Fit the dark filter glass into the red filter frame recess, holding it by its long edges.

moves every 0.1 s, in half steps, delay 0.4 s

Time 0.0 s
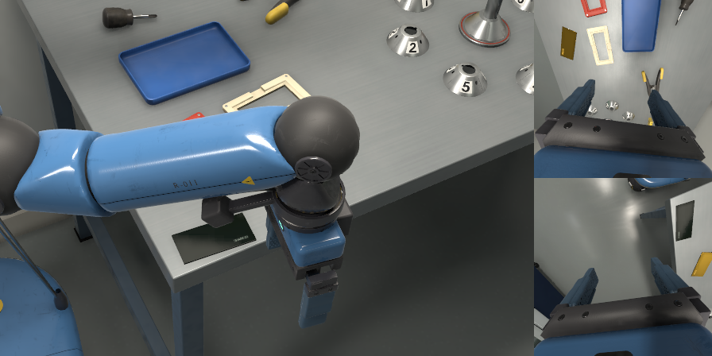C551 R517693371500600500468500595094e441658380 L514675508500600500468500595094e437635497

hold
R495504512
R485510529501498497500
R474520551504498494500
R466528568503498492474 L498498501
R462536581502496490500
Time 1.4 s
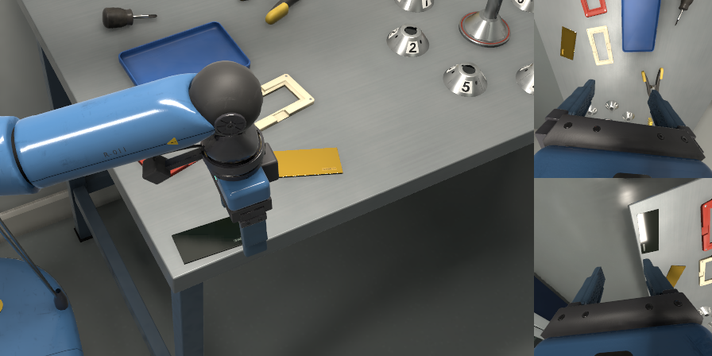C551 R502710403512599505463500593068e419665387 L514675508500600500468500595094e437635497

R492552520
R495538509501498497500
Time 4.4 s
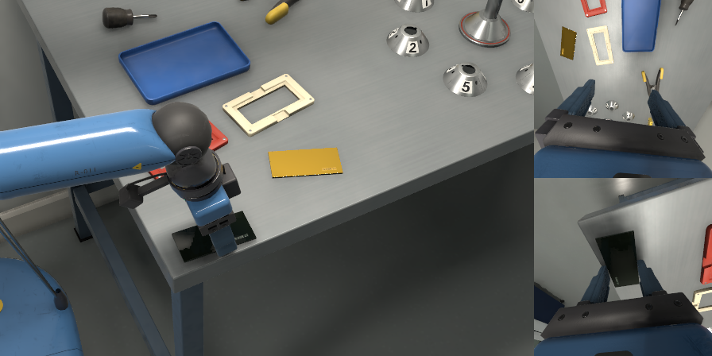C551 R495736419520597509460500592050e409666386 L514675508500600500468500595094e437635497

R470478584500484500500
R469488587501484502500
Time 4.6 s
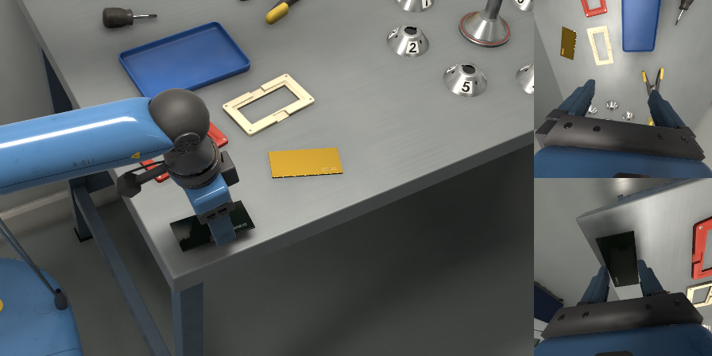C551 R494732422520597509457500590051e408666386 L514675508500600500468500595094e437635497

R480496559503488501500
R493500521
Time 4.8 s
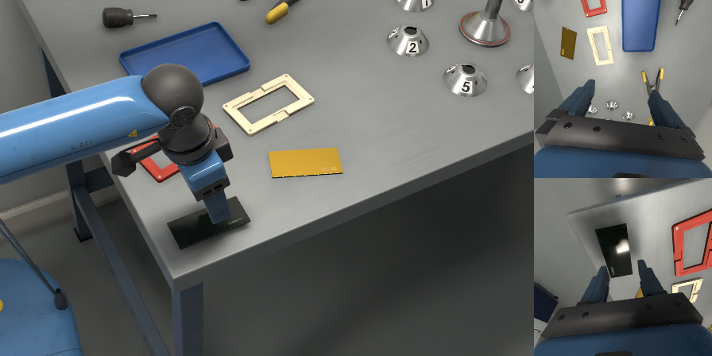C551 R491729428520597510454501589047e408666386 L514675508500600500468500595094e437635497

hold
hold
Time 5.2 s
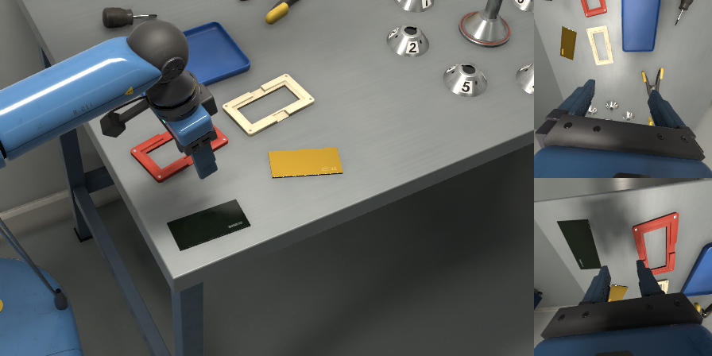C551 R486727443519597512445501584047e410666389 L514675508500600500468500595094e437635497

R516498455500508500500
R517508445500510500500
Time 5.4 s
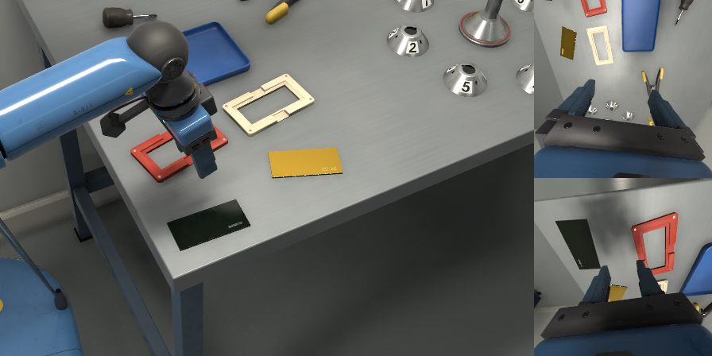C551 R486727443519597512445500584047e410666389 L514675508500600500468500595094e437635497

R519518444500510500500
R517526449500510500500
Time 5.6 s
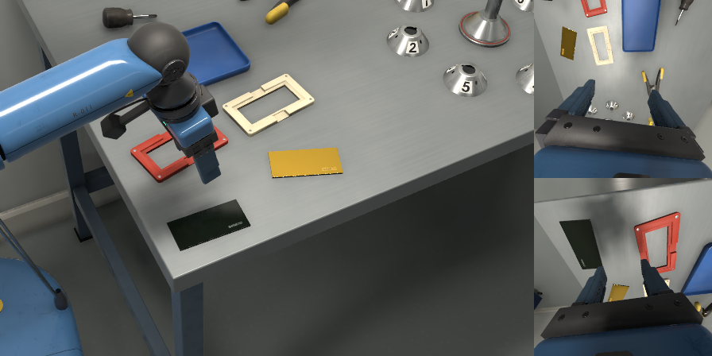C551 R488726439519597512447500585068e410666388 L514675508500600500468500595094e437635497

R513526463500508500500
R507522474499506498500
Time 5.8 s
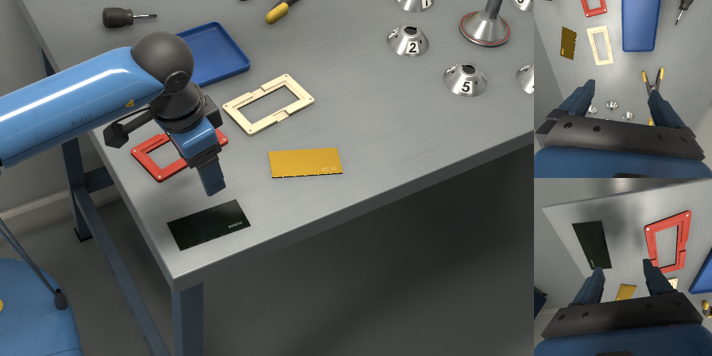C551 R489727433520597511450500587068e408666387 L514675508500600500468500595094e437635497

R505516484497506499500
R502510490
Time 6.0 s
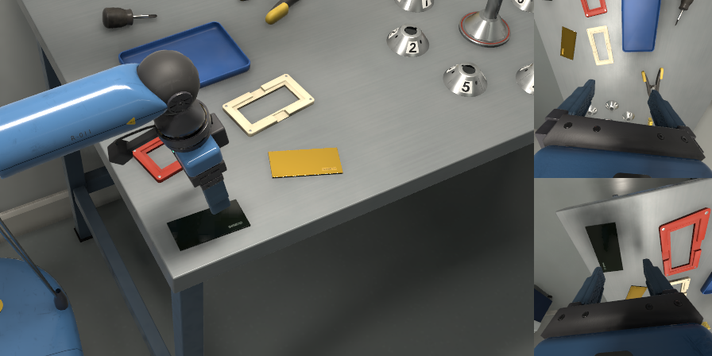C551 R491729429520597511452500588068e408666387 L514675508500600500468500595094e437635497

hold
hold
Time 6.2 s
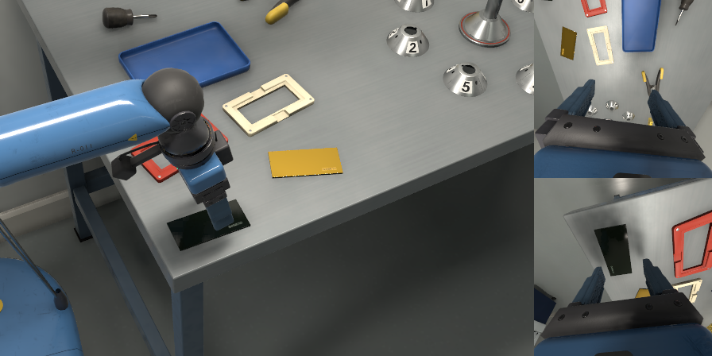C551 R492731425520597511455499589068e408666386 L514675508500600500468500595094e437635497

hold
R500508500
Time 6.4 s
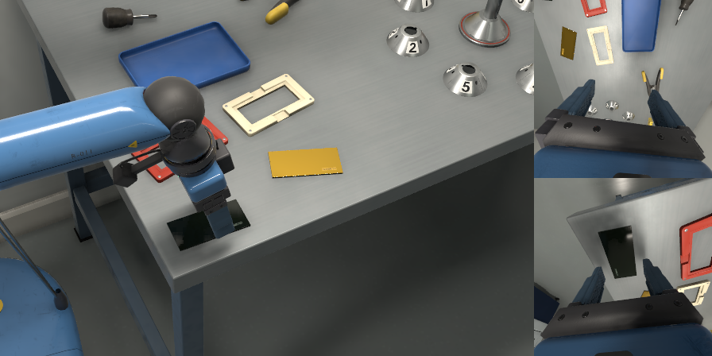C551 R493733424521597510457500590068e408666386 L514675508500600500468500595094e437635497

R500518500
R500522500
R500520500
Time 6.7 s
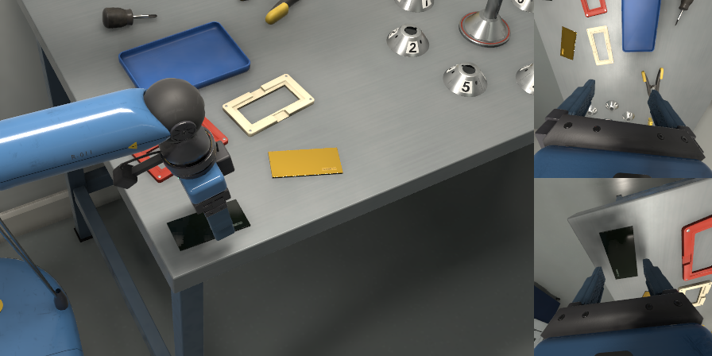C551 R493733423521597509457500590068e408666386 L514675508500600500468500595094e437635497

R501514502
R500508500
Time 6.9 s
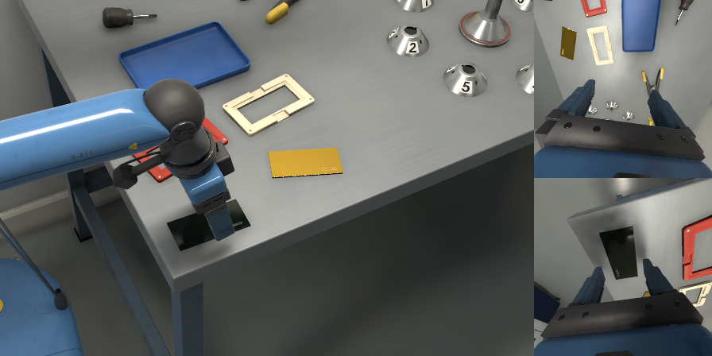C551 R493734423520597509457500590068e408666386 L514675508500600500468500595094e437635497

hold
hold
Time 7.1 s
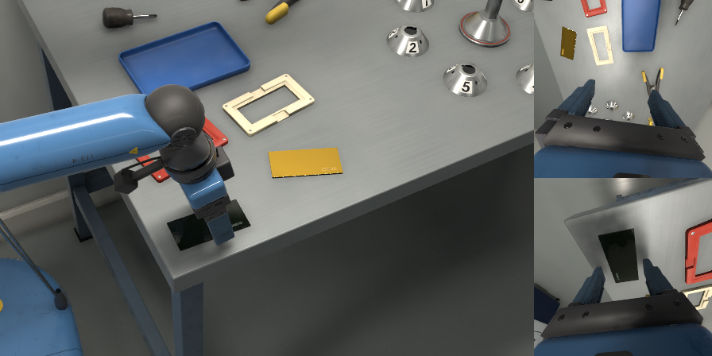C551 R493737423520597509457500590068e408666386 L514675508500600500468500595094e437635497

R500500500500500500478
hold
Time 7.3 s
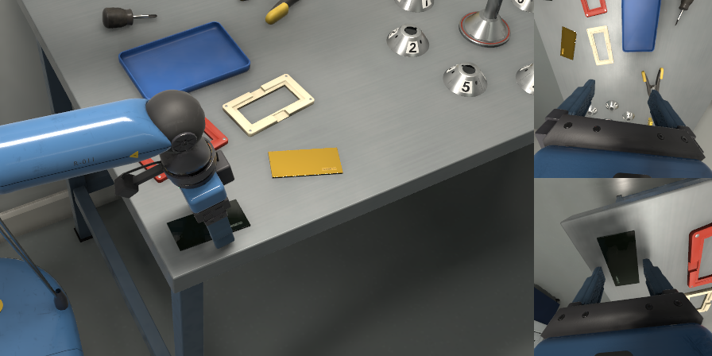C551 R493738424520597509457500590068e409666387 L514675508500600500468500595094e437635497

hold
hold
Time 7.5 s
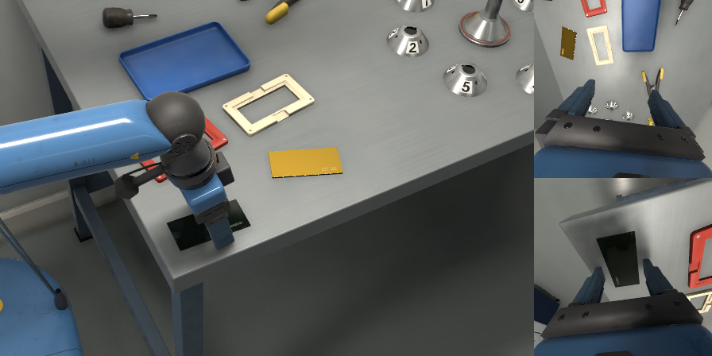C551 R493739423520597509457500590068e409666387 L514675508500600500468500595094e437635497

hold
hold
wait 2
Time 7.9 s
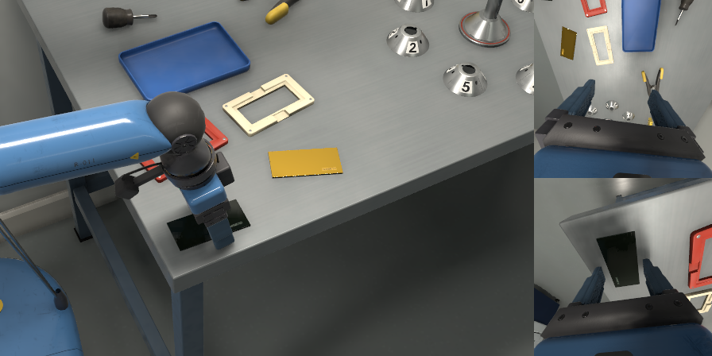C551 R493739424520597510457500590061e409666387 L514675508500600500468500595094e437635497

R500500500500500500495
hold
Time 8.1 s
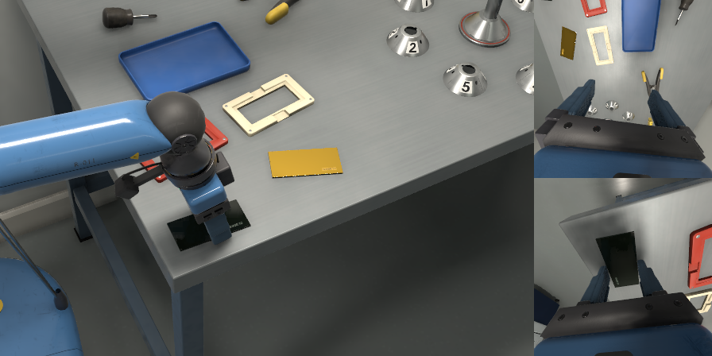C551 R493739424520597510457500590050e409666387 L514675508500600500468500595094e437635497

hold
R499488503
R496474506
R491460522500496500500
R484454541500490500500
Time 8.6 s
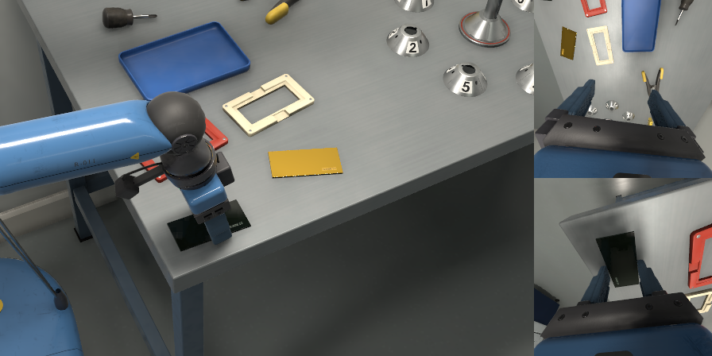C551 R493739424520597510457500590050e409666387 L514675508500600500468500595094e437635497

R477458562500486500500
R471468581500482500500
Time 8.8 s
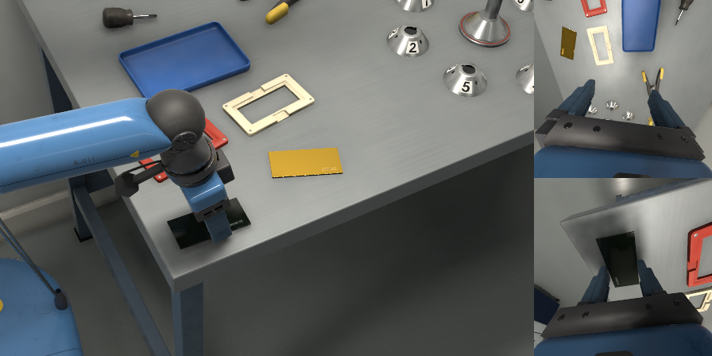C551 R493736424520597509457500590050e408666387 L514675508500600500468500595094e437635497

R467484592500482500500
R467498592501482502500
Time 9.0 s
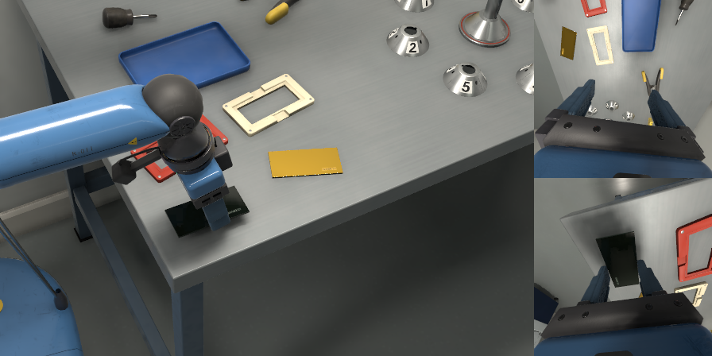C551 R491731428520597510454501589050e408666387 L514675508500600500468500595094e437635497

R470510584503484501500
R476520570503486501500
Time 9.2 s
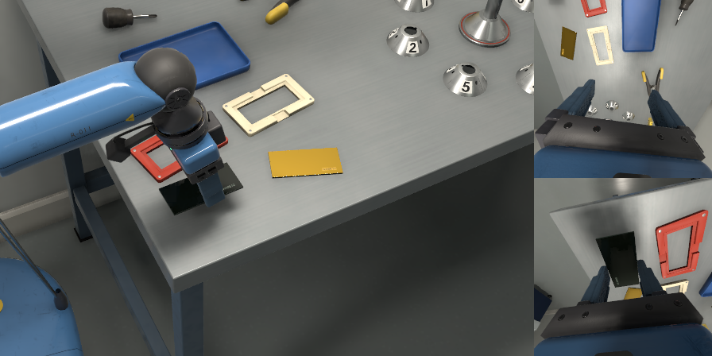C551 R489728435520597511450501586050e408666387 L514675508500600500468500595094e437635497

R481528547500490500500
R488528530500492500500
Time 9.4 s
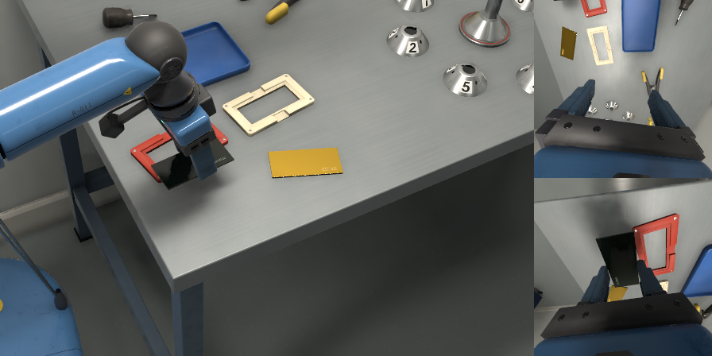C551 R484727447519598512442501582050e411666390 L514675508500600500468500595094e437635497

R494522514
R498514505
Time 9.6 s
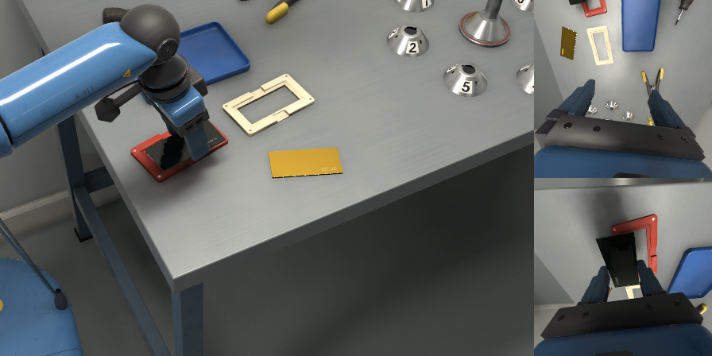C551 R482729455518597513438501579050e413665393 L514675508500600500468500595094e437635497

R499508503
R500502500
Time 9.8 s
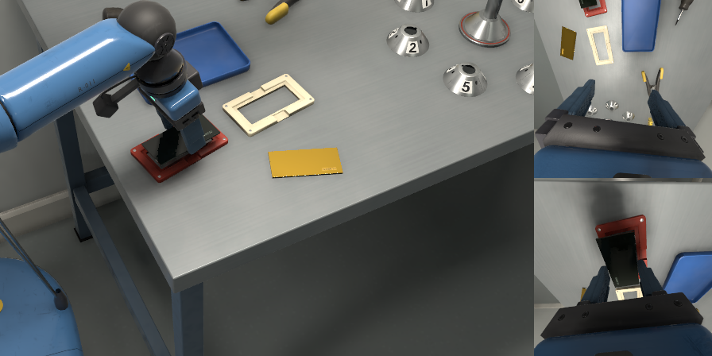C551 R480732458518597513436501577050e414665394 L514675508500600500468500595094e437635497

hold
hold
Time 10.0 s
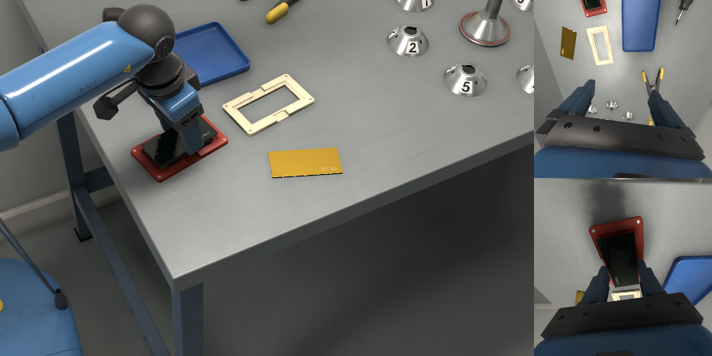C551 R480734459517597514435501576050e414665395 L514675508500600500468500595094e437635497

hold
R498504501
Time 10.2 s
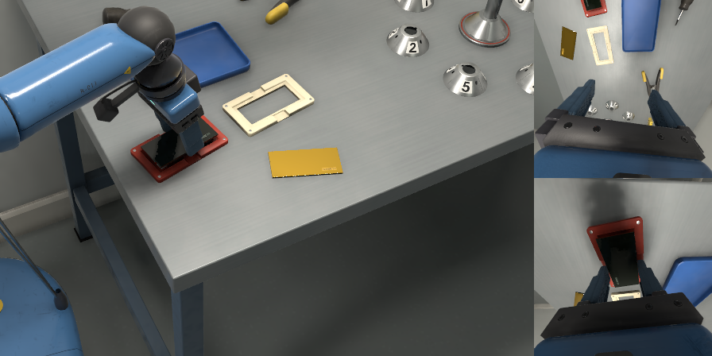C551 R480735460517597514435500576050e415665395 L514675508500600500468500595094e437635497

R499508503
R501506502
R500504500
R500504500
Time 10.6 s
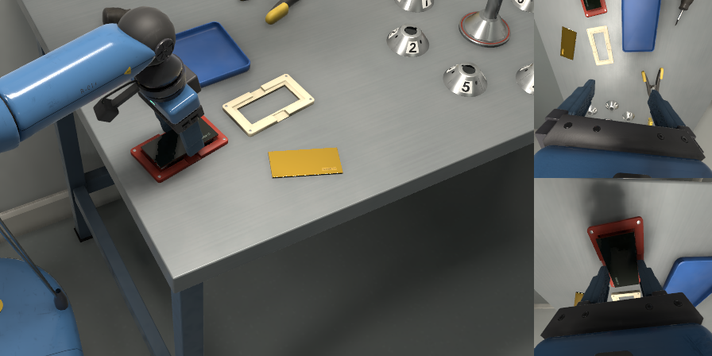C551 R480735460517597514435500576050e415665395 L514675508500600500468500595094e437635497

R499504498
R499502498
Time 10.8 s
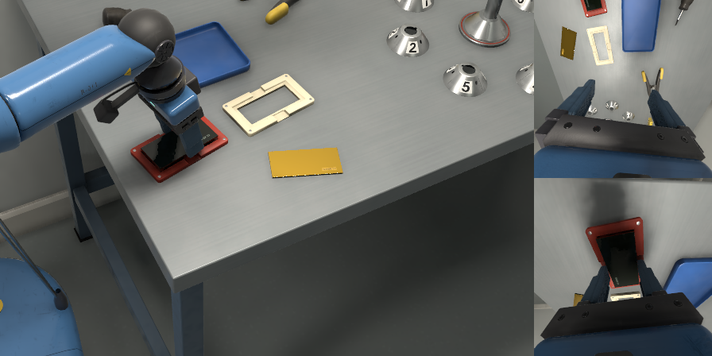C551 R480736460517597514435501576050e415665395 L514675508500600500468500595094e437635497

R497504499
hold
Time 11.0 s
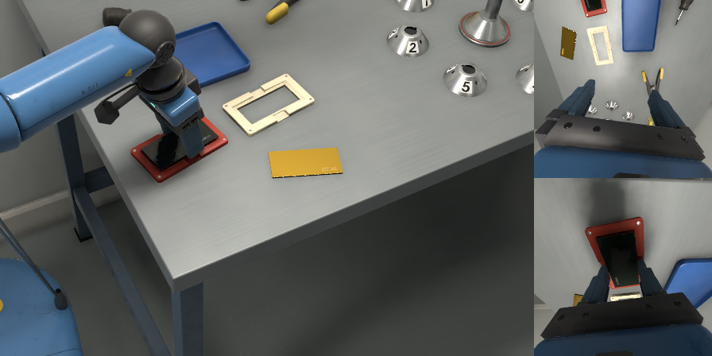C551 R480737460517597514435500576050e415665395 L514675508500600500468500595094e437635497

R500502500
hold
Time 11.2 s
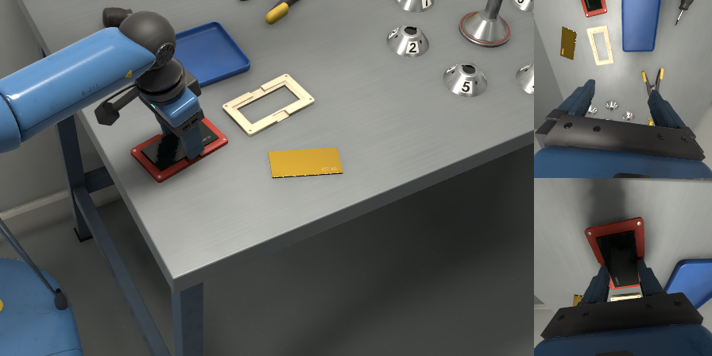C551 R480737460517597514435500576050e415665395 L514675508500600500468500595094e437635497

hold
R500500500
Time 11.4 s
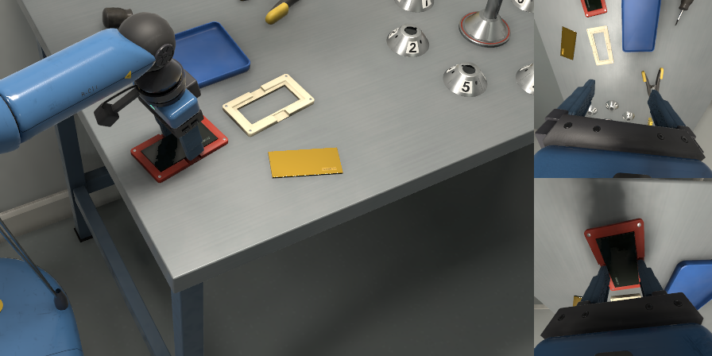C551 R480737460517597514435501576050e415665395 L514675508500600500468500595094e437635497

hold
R500500500500500500514
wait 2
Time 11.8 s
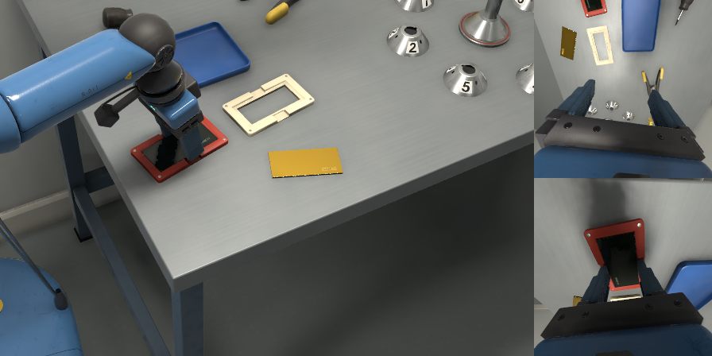C551 R480738460517597514435500576050e415665395 L514675508500600500468500595094e437635497

hold
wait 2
R500498500
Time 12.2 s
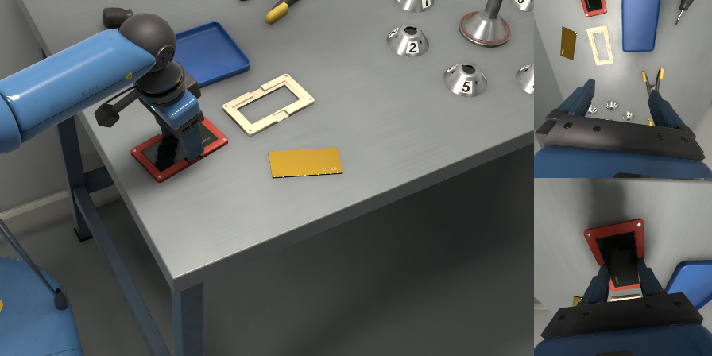C551 R480738460517597514435500576063e415665395 L514675508500600500468500595094e437635497

R500486500
R498472501
R497454499
R500438500
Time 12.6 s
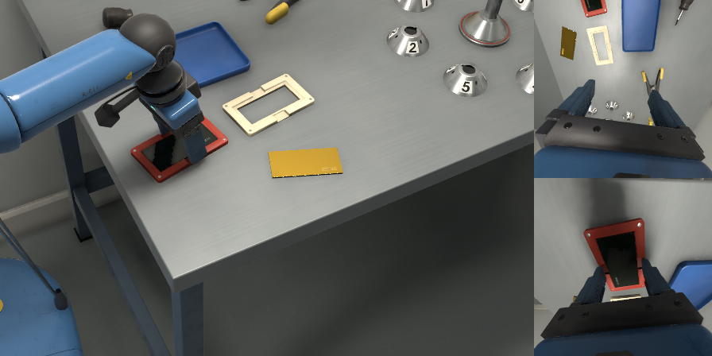C551 R480738460517597514435500576064e415665395 L514675508500600500468500595094e437635497

R500430500
R500430500
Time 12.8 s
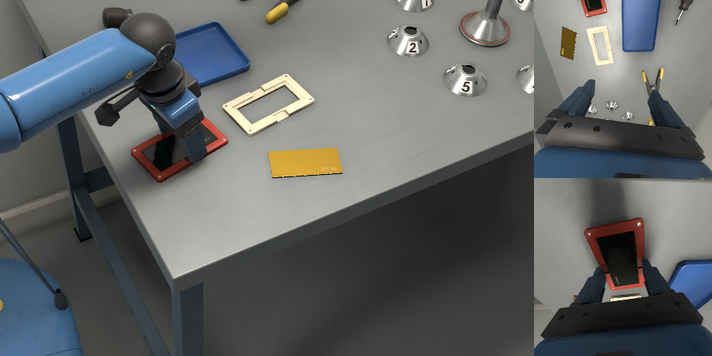C551 R480737460517597514435500576064e415665395 L514675508500600500468500595094e437635497

R500440500
R500456500
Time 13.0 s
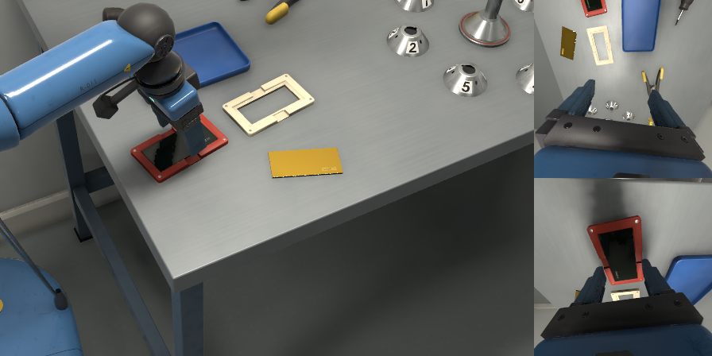C551 R480732460517597514435500576064e414665395 L514675508500600500468500595094e437635497

R500470500
R501482502
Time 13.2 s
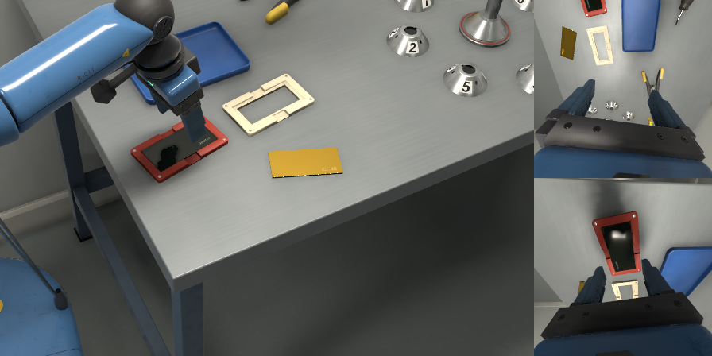C551 R480722460517597514435500576064e414665394 L514675508500600500468500595094e437635497

R500492500
hold
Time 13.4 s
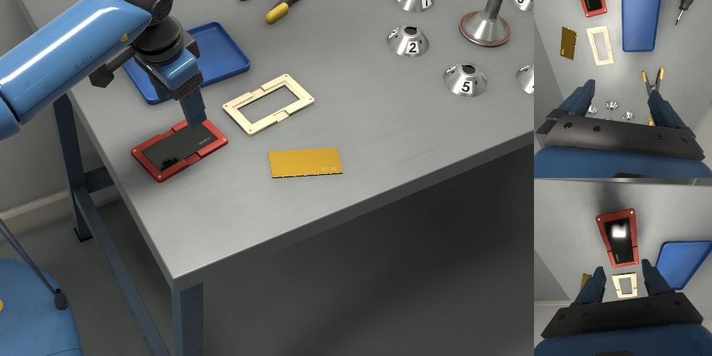C551 R480716460517597514435500576064e414665394 L514675508500600500468500595094e437635497

hold
hold
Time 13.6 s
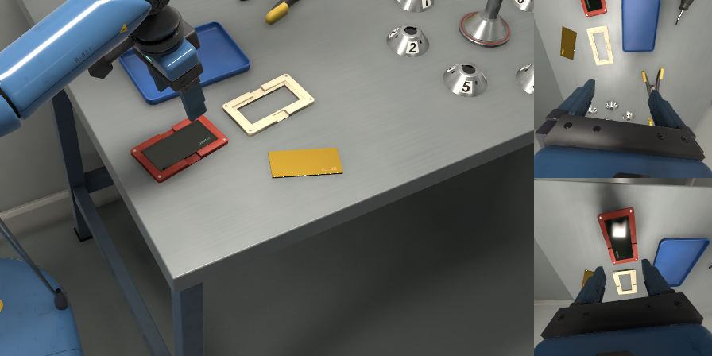C551 R480713460517597514435500576064e414665395 L514675508500600500468500595094e437635497

hold
hold
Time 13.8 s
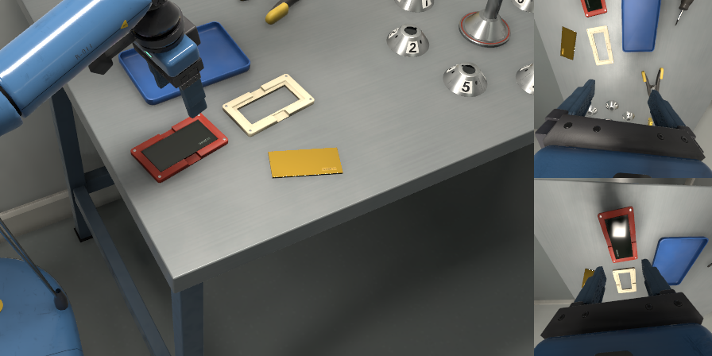C551 R480713460517597514435500576064e414665395 L514675508500600500468500595094e437635497

hold
hold
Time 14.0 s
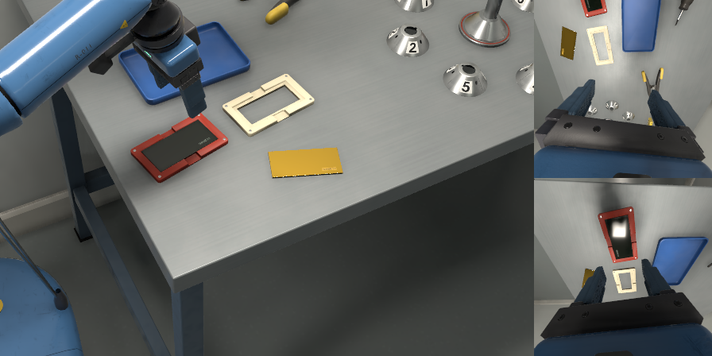C551 R480713460517597514435500576064e414665395 L514675508500600500468500595094e437635497

hold
hold
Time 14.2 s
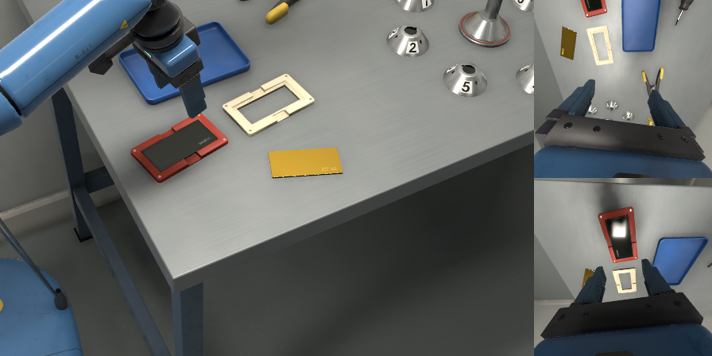C551 R480713460517597514435500576064e414665395 L514675508500600500468500595094e437635497

hold
hold
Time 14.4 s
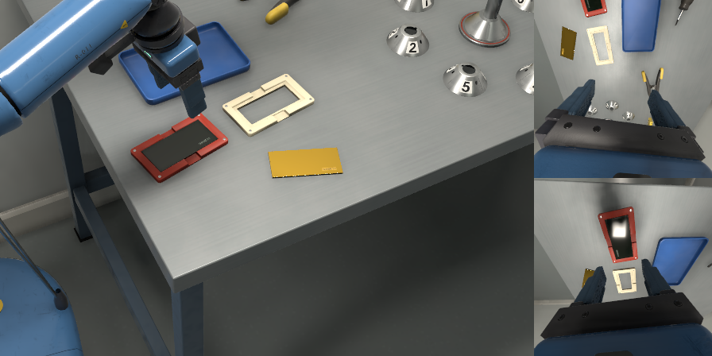C551 R480713460517597514435500576064e414665395 L514675508500600500468500595094e437635497

hold
hold
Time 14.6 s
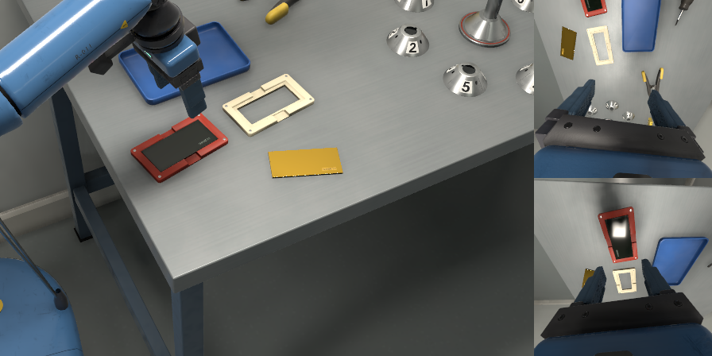C551 R480713460517597514435500576064e414665395 L514675508500600500468500595094e437635497

done
